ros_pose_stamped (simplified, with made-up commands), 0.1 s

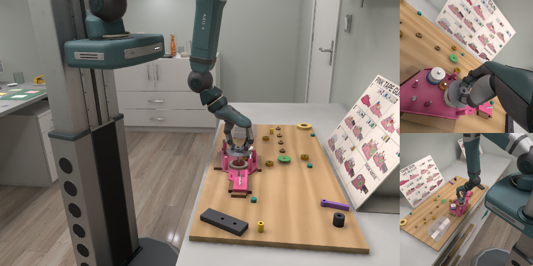R 464 47 85, 0 0 -100, 100 8 0, 15, tips 16 30 124, 24 60 125, 6 60 125. Base. Camera 771 -843 493, -41 84 -36, 90 43 -3
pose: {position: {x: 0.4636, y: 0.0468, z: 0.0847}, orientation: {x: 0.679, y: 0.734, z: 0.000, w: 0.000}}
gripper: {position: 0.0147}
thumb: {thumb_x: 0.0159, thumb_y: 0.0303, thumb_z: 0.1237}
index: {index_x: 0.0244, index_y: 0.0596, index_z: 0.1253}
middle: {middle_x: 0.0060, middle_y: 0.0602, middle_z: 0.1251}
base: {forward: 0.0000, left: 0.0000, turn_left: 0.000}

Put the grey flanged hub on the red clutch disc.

pose: {position: {x: 0.4656, y: 0.0458, z: 0.0827}, orientation: {x: 0.679, y: 0.734, z: -0.001, w: 0.001}}
gripper: {position: 0.0005}
thumb: {thumb_x: 0.0168, thumb_y: 0.0417, thumb_z: 0.1204}
index: {index_x: 0.0230, index_y: 0.0531, index_z: 0.1232}
middle: {middle_x: 0.0059, middle_y: 0.0544, middle_z: 0.1229}
base: {forward: -0.0001, left: 0.0000, turn_left: 0.000}
